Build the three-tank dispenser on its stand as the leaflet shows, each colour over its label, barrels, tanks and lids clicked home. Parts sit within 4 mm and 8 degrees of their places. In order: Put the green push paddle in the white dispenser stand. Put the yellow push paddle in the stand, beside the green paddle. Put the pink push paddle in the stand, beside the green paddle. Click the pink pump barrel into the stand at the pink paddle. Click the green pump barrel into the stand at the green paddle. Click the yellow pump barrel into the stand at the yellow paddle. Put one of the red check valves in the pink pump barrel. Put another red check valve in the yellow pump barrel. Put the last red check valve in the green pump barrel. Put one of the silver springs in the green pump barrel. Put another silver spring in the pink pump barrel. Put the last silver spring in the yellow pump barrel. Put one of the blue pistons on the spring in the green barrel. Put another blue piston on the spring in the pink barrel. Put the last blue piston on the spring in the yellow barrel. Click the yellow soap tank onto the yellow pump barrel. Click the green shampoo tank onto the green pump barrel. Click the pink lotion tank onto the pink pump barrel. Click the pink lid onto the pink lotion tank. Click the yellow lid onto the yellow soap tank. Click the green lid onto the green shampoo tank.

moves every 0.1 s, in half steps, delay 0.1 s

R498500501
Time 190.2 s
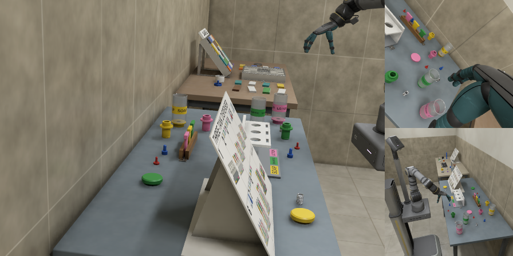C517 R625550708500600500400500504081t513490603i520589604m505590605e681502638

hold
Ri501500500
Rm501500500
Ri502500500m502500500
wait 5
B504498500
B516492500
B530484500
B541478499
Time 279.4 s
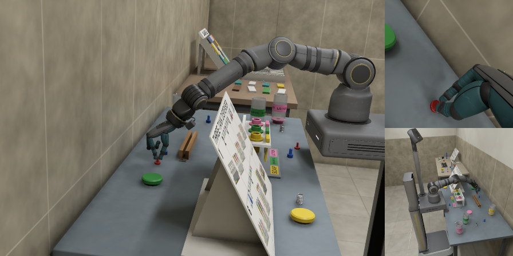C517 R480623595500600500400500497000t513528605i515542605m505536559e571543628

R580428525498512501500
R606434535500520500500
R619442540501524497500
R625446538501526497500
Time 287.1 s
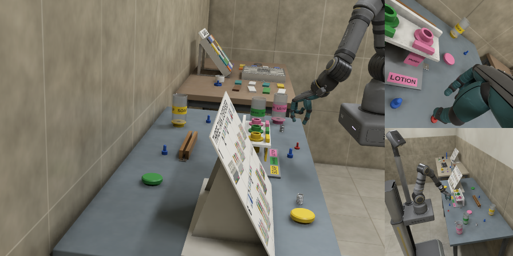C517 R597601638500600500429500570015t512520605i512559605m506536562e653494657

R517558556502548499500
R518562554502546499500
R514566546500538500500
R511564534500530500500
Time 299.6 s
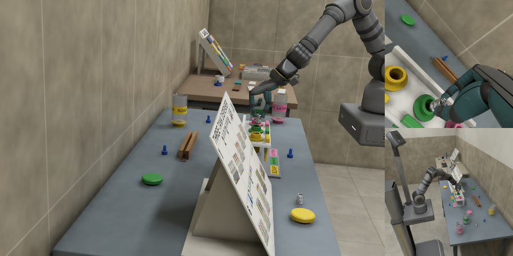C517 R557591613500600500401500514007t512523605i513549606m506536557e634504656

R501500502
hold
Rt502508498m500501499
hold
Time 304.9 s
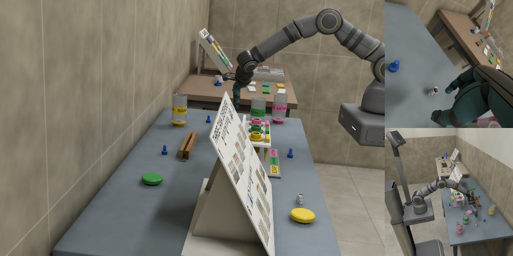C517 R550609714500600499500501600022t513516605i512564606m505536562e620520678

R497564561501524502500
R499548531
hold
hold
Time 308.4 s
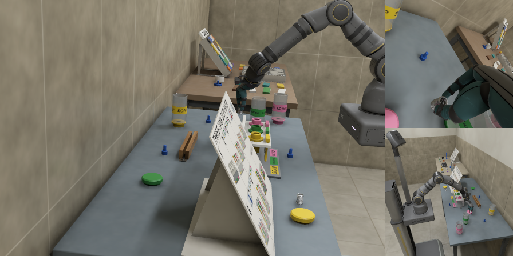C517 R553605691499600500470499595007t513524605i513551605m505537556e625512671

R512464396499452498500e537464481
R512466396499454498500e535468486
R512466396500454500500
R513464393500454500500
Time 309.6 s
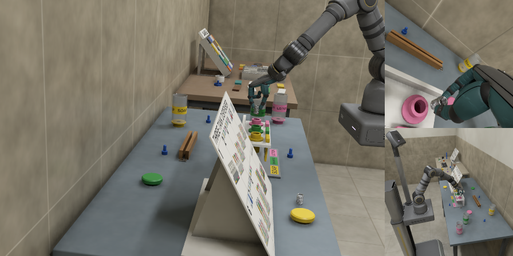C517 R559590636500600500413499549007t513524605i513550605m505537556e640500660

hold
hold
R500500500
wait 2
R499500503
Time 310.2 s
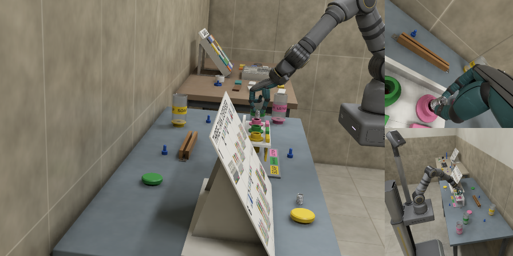C517 R560592632500600500412500547007t513524605i513550605m505537556e638501659

R498500505
R498504505
R498508505
R499510503
R499512503
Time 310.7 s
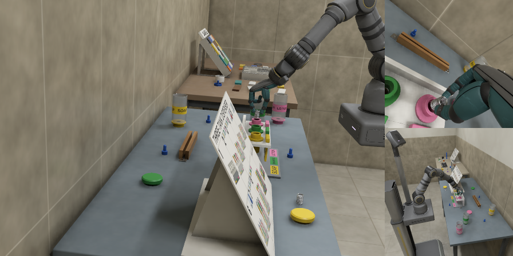C517 R559593633500600500412500547007t513524605i513550605m505537556e638501659

R501512502
R501512502
R501512502
R499512503
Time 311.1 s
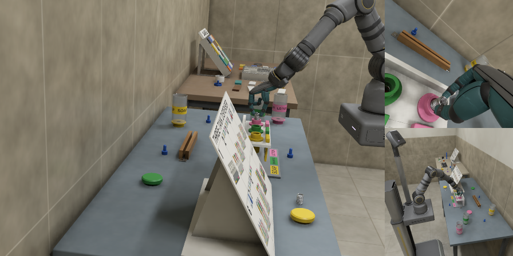C517 R559595633500600500412500547007t513524605i513550605m505537556e637502658

R499510503
R498506501
hold
Rt500506498
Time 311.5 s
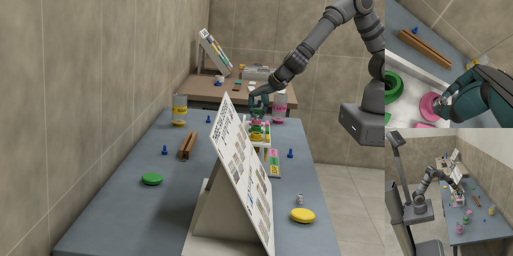C517 R559597633500600500412500547007t513524605i513550605m505537556e636502658

hold
hold
hold
hold
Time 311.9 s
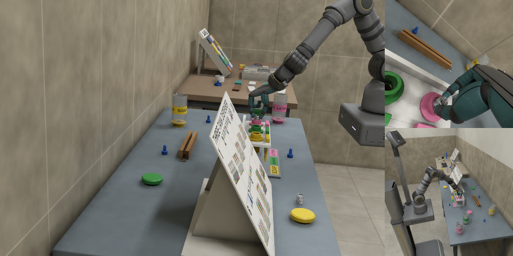C517 R559597633500600500412500547007t513525604i513551605m505537556e636503658

R500500504
hold
hold
hold
hold
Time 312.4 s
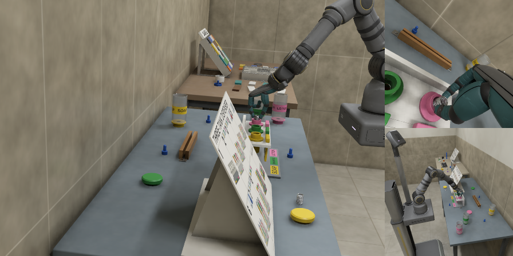C517 R559597633500600500412500547007t513525604i513551605m505537556e636503658

Rt500503499i500498499
R500502500t500500501i500499500
Rt500499500i500501500
Rt500498500i500501500
Rt500498500i500502500
R501496502t500497500i500503500
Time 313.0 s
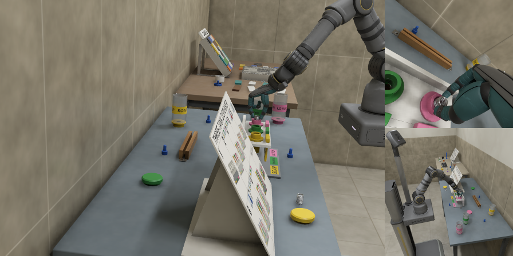C517 R559597633500600500412500547009t513523604i513552605m505537556e636503658

R502476495500498500500t500492500i500510500m500500502
R503456483500494500500t500494500i500510500m500501503
R510452449500488500500m500501503
R517462416500482500500m500500504
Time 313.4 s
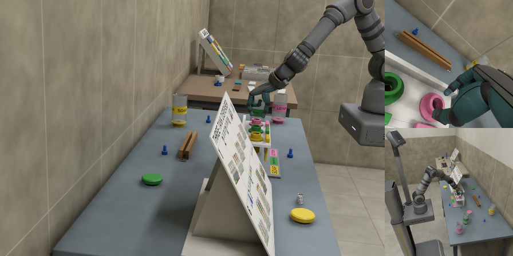C517 R560594632500600500411500546019t513517605i513560606m505537558e638502658

R523482386500476500500e494508476
R527500374500472500500
R528512371500470500500m500500501
R528518371500468500500
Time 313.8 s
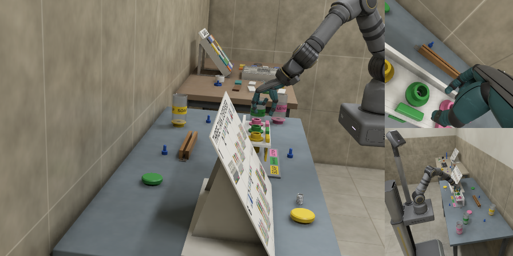C517 R563590616500600500406499535022t513516605i513563606m505537562e638502655

R527520369500466500500
R527522369499464498500
R527522371500462500500
R527522371498462501500
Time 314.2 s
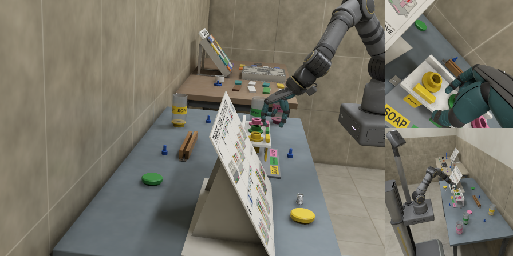C517 R567593594500600501401500517022t513515605i513563606m505537562e634507647

R527522371498462501500
R527522371498464501500
R527522371498464501500e482560445
R526524372498466501500
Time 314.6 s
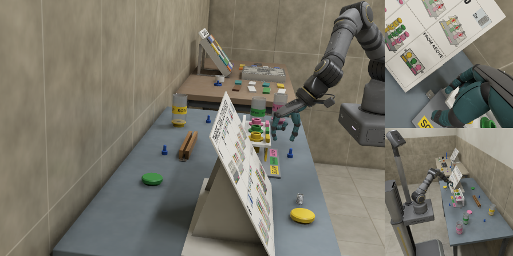C517 R572597572500600501400500495022t513515605i513563606m505537562e631515638

R526530374498466501500
R525540379498468501500
R523560391498470501500
R518578409498474501500
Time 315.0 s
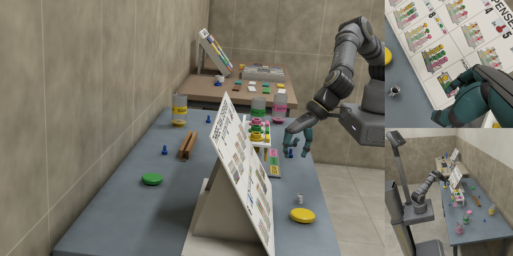C517 R576602551500600501403500476022t513515605i513563606m505537562e629527628

R512586440498480501500
R506580469498486501500
R500556491
hold
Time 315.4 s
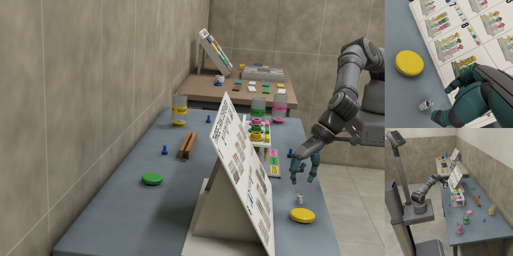C517 R579615538500600501407500464022t513515605i513563606m505537562e631541619

hold
hold
R499498503500500500500
hold
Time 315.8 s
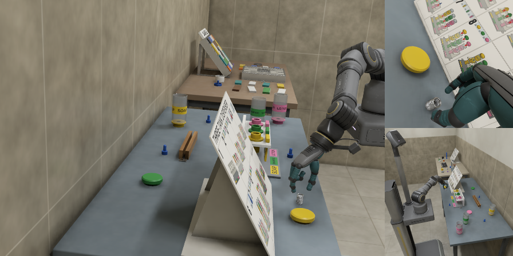C517 R579619538500600500407500462022t513515605i513563606m505537562e631544618

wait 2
R500510500t500505500i499495500
R501522497
R501528497t500505500i500495500
R499522498t500504500i500494500
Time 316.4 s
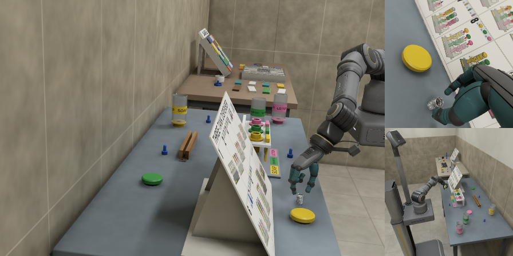C517 R579621538500600500407500462016t513519605i512559606m505537562e631545618

R500514500t500504500i500494500
Rt500504500i500494500
Rt500504500i501494500
Rt500504500i501494500
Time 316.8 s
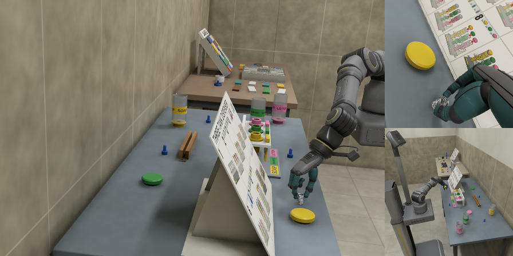C517 R579624537500600500407500462009t513524605i513553606m505537562e631547617

Rt500501499i500497499
Rt500505499i500494498m500500499
Rm500500497
R499494503t501507499
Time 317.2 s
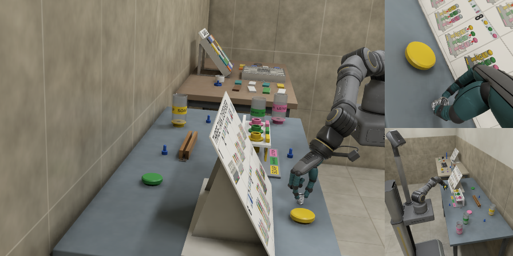C517 R579624537500600500407500462007t513524605i513551606m505537562e631547617

R497472508m500500497
R492446517500502500500i501494498m500500497
R482430543500508500500t500506498
R470426570500516500500m500500498e477422552
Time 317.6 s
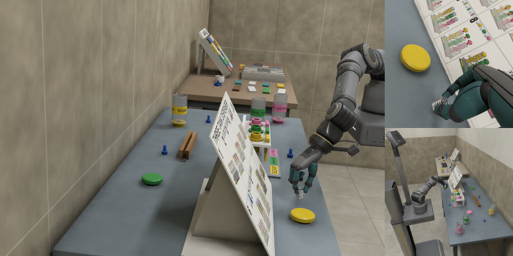C517 R578619539500600500407500463007t513525605i513551605m505537558e631544618

R460430595500522500500e477418561
R453434605500528500500m500500499
R453438609499530498500
R452440612501534497500
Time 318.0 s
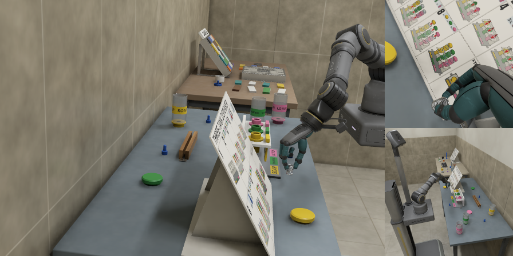C517 R572607553499600500403499475007t513525604i513550605m505537556e628531627

R450440613502534499500
R452440612502534499500
R451440610502534499500
R453442609500532500500
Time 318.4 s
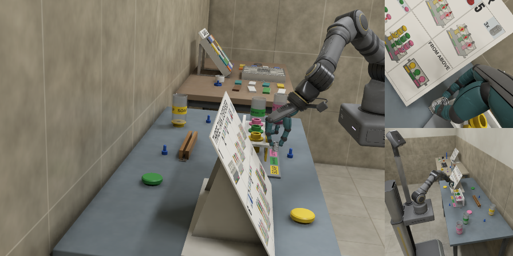C517 R564598571500600500400500494007t513525604i513550605m505537556e627520636

R454448606500528500500
R456458601500524500500e500470548
R466484579502518499500
R477510552502512499500
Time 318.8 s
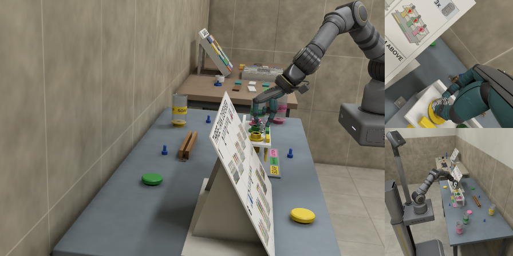C517 R556590588500600499400500510007t513525604i513550605m505537556e629514645

R490520526
hold
hold
hold
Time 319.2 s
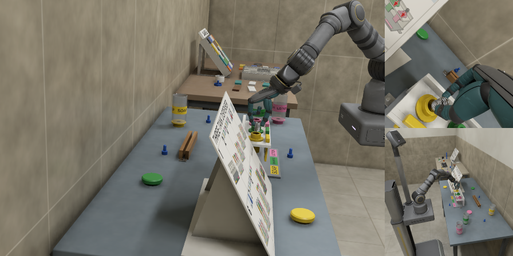C517 R554592593500600500401500513007t513525604i513550605m505537556e627513647

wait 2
R497500503
R497502503
R497506503t502506499
R498510501
R500512500
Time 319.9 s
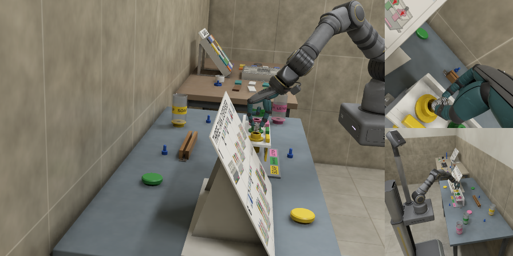C517 R554593593500600500401500513007t513525604i513550605m505537556e627514647

R501512502
R501512502
R499512503
R499512503
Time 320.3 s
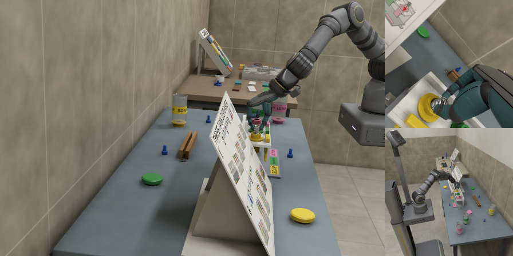C517 R554595593500600500401500513007t514524605i513550605m505537556e627515646

R499510503
hold
hold
hold
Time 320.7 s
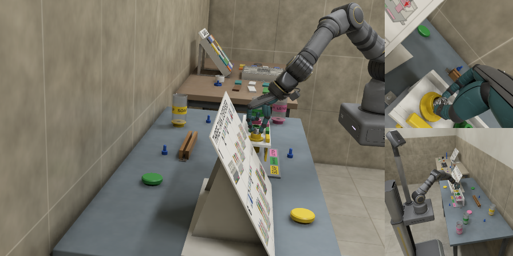C517 R554597593500600500401500513007t514524605i513550605m505537556e626515646

Rt500507498i501495499
hold
Rt500505499i501496499
Rt500501500i500498499
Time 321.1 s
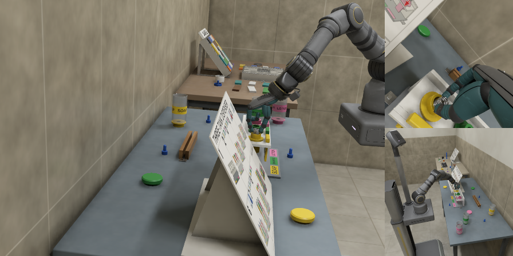C517 R554597593500600500401500513006t514525604i513551606m505537556e626515646

R501500502t500499500i500500499
Rt500498500i499501500
Rt500498500i499502500
Rt501497500i500502500
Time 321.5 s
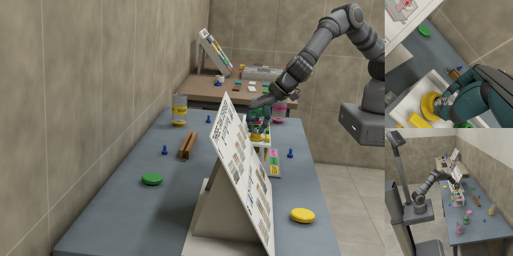C517 R554597593500600500401500513009t514523605i513552606m505537556e626515646

R502496504t500495500i500507500m500500501
R507482510t500497500m500499503
R518466520500502500500t499498500m500500504
R544464544500504500500m500500504
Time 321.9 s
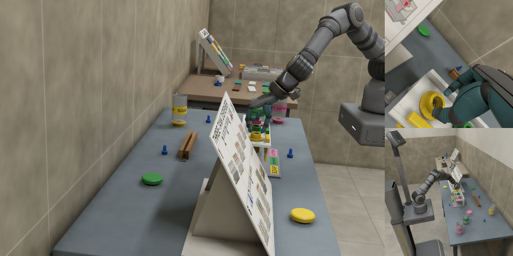C517 R554596594500600500401500514016t514519605i513558606m505536558e627515646

R569474565500508500500m500500502
R588492583499510498500m500500502
R596504591499512498500
R597516594499512498500
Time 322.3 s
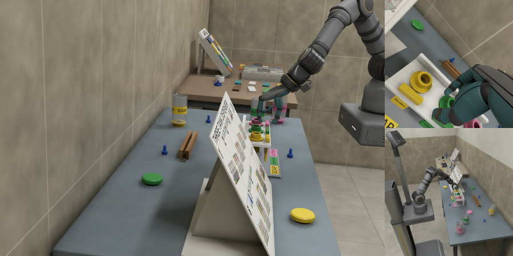C517 R565592604499600500402499517017t513519605i513560606m505536561e635505651

R597524594502514499500m500500501
R593540590502514499500
R586556584502514499500
R570580567501512497500
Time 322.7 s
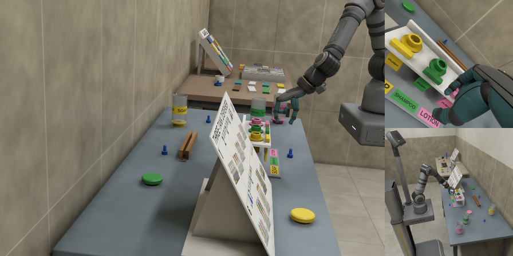C517 R581597619499600500403499524017t513519605i513560606m505536562e647497656

R553598550499510498500e464520492
R531600530499508498500
R516588515
R505556506
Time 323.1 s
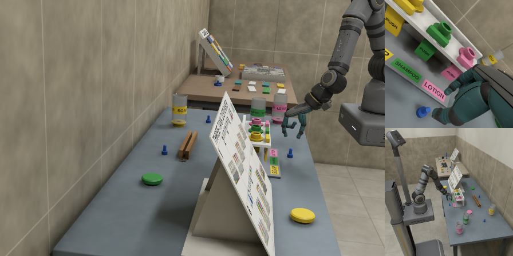C517 R590612627500600500405500530017t513519605i513560606m505536562e644498655

R502528504
hold
hold
hold
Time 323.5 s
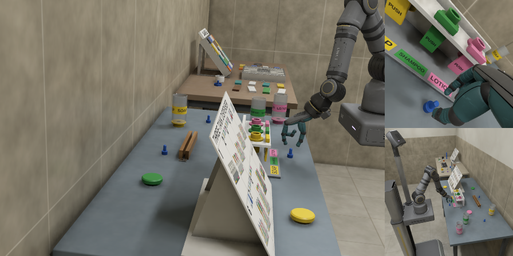C517 R590617627500600500405500530017t513519605i513560606m505536562e638502653

R500510500t500504500i500496500
R500522500t500506500i500494500
R500526500i500494500
R498522501t499505500i500494500
R498514501t499504500i500494500
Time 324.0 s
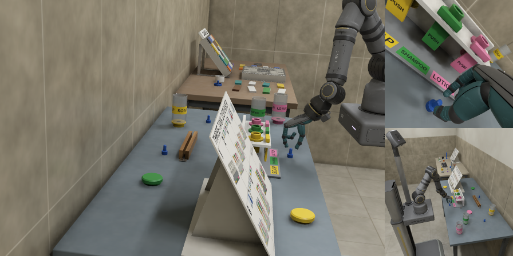C517 R590620627500600500405500531010t513523605i513555606m505536562e636504652

Rt500505500i501494500
Rt500505500i501493500
Rt500505500i501493500
Rt500502499i500497499
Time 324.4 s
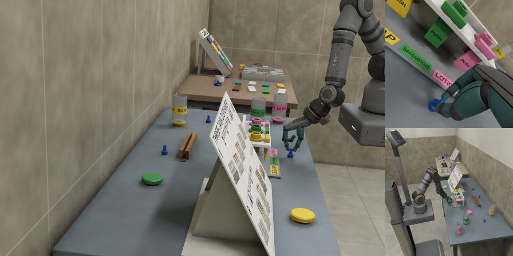C517 R590622627500600500405500531002t513528605i513549606m505536562e635505652

R501500502t501505498i501494497m500500498
Rt501506498i501495498m500500497
R501494502i501497498
R498468501i500498498m500500497
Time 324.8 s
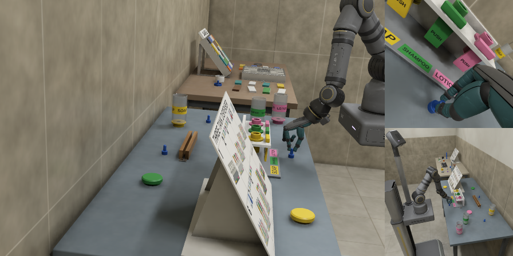C517 R590622627500600500405500530001t513527605i514545606m505536561e635505652

R496434500
R485400496
R469380490
R444378479
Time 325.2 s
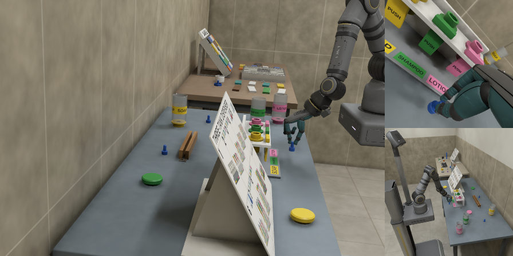C517 R589613627500600500405500530001t513527605i514545606m505537558e641500654

R424386468i500498498m500500499
R403404460
R390420455
R385440453
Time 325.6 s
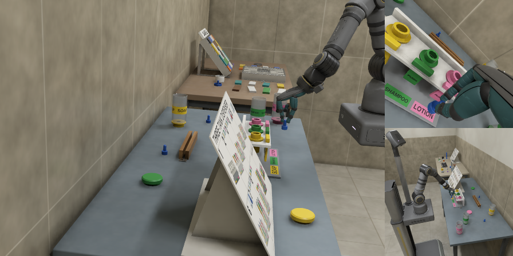C517 R578594622500600500405500531001t513527605i514544606m506537557e648496657

R387460454
R415496466
R444524479
R472530491501500502500
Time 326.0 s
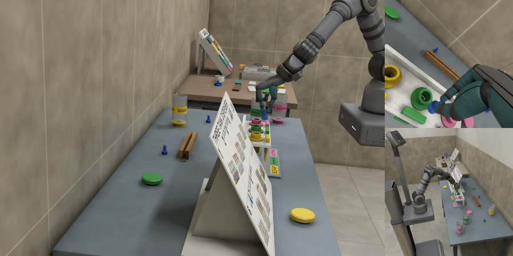C517 R560587614501600500405501531001t513527605i514544606m506537557e637502655

hold
hold
hold
hold
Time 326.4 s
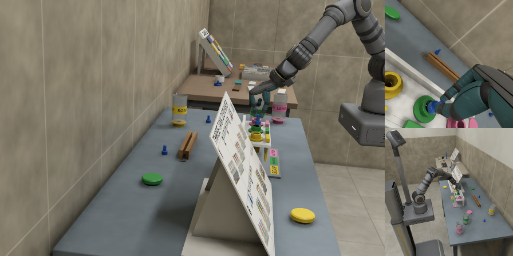C517 R557590613500600500405500531001t513527605i514544606m506537557e634505654

R498500501
R495500502
R492502501
R495500502
R496502502
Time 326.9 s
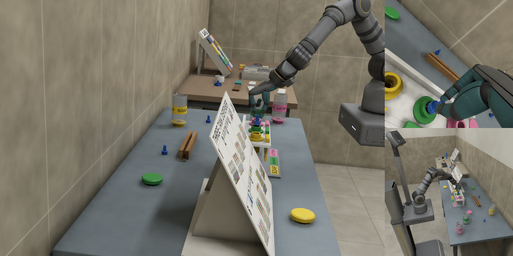C517 R556591613500600500405500531001t513527605i514544606m506537557e633506653

R501506502
R501510502i500499499
R501512502
R498512501
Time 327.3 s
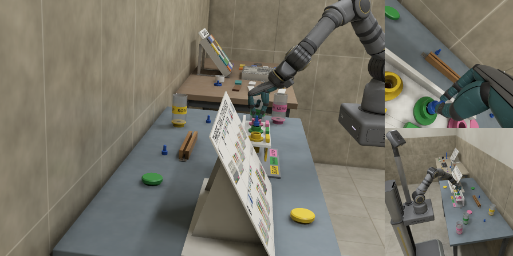C517 R556592613500600500405500531001t513527605i514545606m506537557e633506653

R498512501
R499512503
R499512503
R501514502
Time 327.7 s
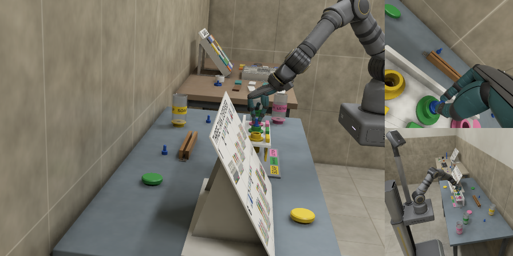C517 R556594613500600500405500531001t513527605i514545606m506537557e632507653

R501514502
R501510502
hold
hold
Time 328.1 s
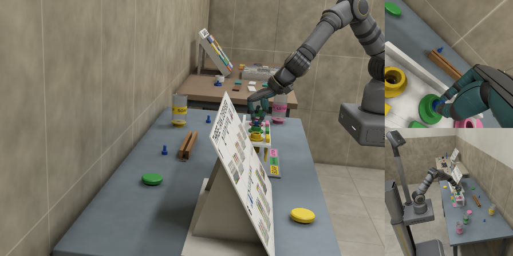C517 R556596613500600500405500531001t513527605i514545606m506537557e631508652

hold
R499502503t502506498
Rt501502500i500499500
Rt500499500i500501500
R500500500t500499500i500502500
